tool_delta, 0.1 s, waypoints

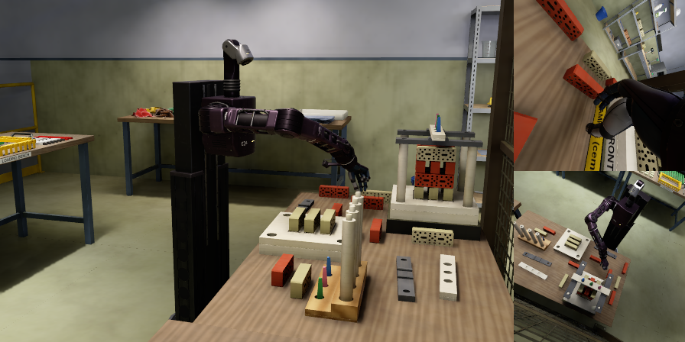R 394 487 1930, 27 94 -20, 58 0 82, 34, tips 12 16 104, 20 62 105, 5 62 105, -8 34 55, -18 33 50. Base. Camera 586, 0 21 98, 100 0 0

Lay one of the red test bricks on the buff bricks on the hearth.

R509546504493494481501t500500500m500500500l501500499 B500500500
